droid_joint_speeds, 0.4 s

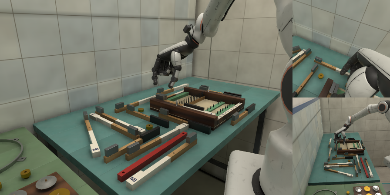R joints 65 37 84 32 64 -85, 485 -500 125, 11 32 -94, 95 -32 0, 39, tips 21 25 177, 21 109 178, 9 62 105, -14 57 93, -30 55 84. Torso joints 486. Base. Camera 188 339 350, 39 -86 -31, -91 -41 -1

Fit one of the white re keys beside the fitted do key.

[0.00, -0.02, -0.01, -0.02, 0.02, 0.02, 0.71, 0.000, 0.000, 0.000, 0.000, 0.000, 0.000, 0.000, 0.000, 0.000, 0.000, 0.000, 0.000, 0.000, 0.000, 0.000, 0.000, 0.000, 0.000, 0.000]
